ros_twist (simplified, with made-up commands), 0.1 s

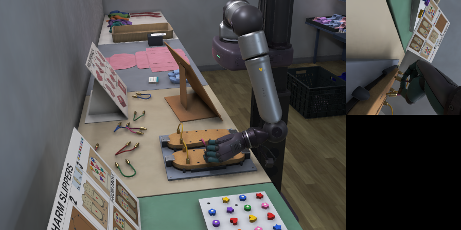R 278 415 60, 65 -68 -34, 71 71 -6, 0, tips 18 38 106, 19 53 108, 7 44 65, -9 40 58, -21 40 53. Base. Camera 495 1451 689, -10 -90 -42, -99 13 -4

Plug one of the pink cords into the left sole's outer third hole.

twist: {linear: {x: 0.001, y: 0.001, z: -0.011}, angular: {x: 0.00, y: 0.00, z: 0.00}}
gripper: {position: 0.000}
thumb: {thumb_x: 0.005, thumb_y: 0.016, thumb_z: -0.011}
index: {index_x: 0.005, index_y: -0.011, index_z: -0.011}
middle: {middle_x: 0.001, middle_y: 0.010, middle_z: -0.009}
ring: {ring_x: -0.009, ring_y: 0.004, ring_z: -0.010}
little: {little_x: -0.004, little_y: 0.010, little_z: -0.008}
cmd_vel: {linear: {x: 0.000, y: 0.000}, angular: {z: 0.00}}
